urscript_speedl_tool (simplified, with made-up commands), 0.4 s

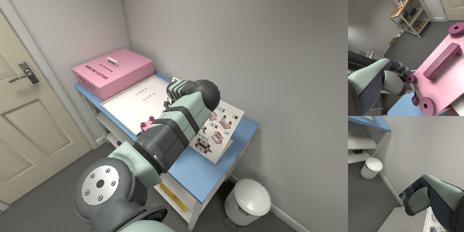R 514 513 -217, 0 100 0, 55 1 83, 0, tips 18 37 68, 15 38 104, 5 37 62, -9 34 56. L -53 629 455, 0 100 -1, 69 0 72, 23, tips 13 -21 105, 20 -57 106, 5 -55 106, -9 -36 47. Base. Head 54 46. Camera 756, 0 72 70, 100 0 0

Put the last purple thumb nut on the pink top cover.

right: speedl(in_tool([0.002, 0.000, -0.001, 0.00, 0.00, 0.00]), a=5)
right: rq_move(255)
right: set_thumb([0.000, 0.000, 0.000])
right: set_index([0.000, 0.000, 0.000])
right: set_middle([0.000, 0.000, 0.000])
right: set_ring([0.000, 0.000, 0.000])
left: speedl(in_tool([0.002, 0.000, 0.000, 0.00, 0.00, 0.01]), a=5)
left: rq_move(136)
left: set_thumb([0.000, 0.013, 0.000])
left: set_index([-0.001, -0.019, 0.000])
left: set_middle([0.000, -0.027, -0.003])
left: set_ring([0.000, 0.004, 0.012])
set_base([0.000, 0.000, 0.000])
set_head([0.00, 0.00])
